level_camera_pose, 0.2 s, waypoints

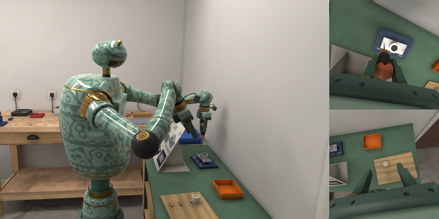R 127 333 1073, 46 88 12, 25 0 -97, 62. L 263 476 1617, -1 100 0, 32 0 -95, 33. Base. Camera 686, 1 21 98, 100 -4 0
R532583518546588512525500403062 L566619654499600500532500405033 B500500500

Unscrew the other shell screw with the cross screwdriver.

L566619654499600501485500401000
